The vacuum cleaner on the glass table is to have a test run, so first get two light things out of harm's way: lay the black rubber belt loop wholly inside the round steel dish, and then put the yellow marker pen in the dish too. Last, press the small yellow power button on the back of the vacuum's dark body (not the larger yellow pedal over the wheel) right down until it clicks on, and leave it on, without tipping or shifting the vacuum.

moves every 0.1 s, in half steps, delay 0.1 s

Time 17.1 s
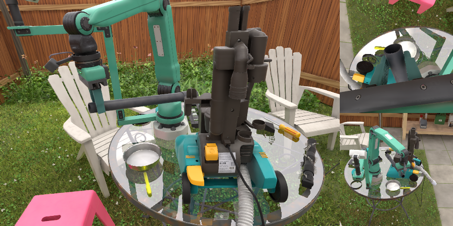C525 R441557379502600503443499582030

R375516427500492500500
R388514435502494498500
R403512441502494500500
R420510454
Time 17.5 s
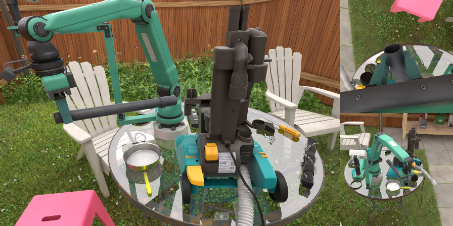C525 R423559369502600503440499580030

R439508463500496500500
R459506476
R478504487
hold
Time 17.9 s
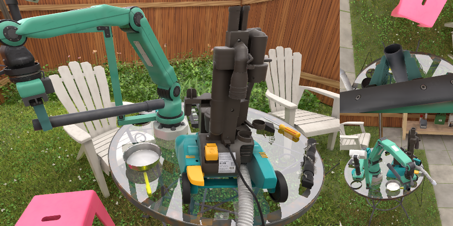C525 R413560363503600503438499579030

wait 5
R502500502
hold
hold
hold
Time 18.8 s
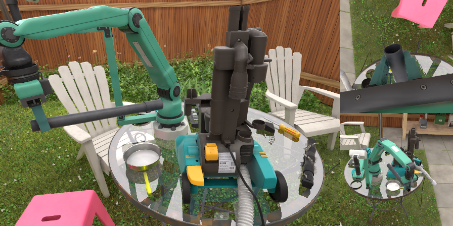C525 R413560363502600503438499579030

R498506498502498498500
R497516495502494498500
R493528493502492498500
R489540490502488498500
R486554488503484496500
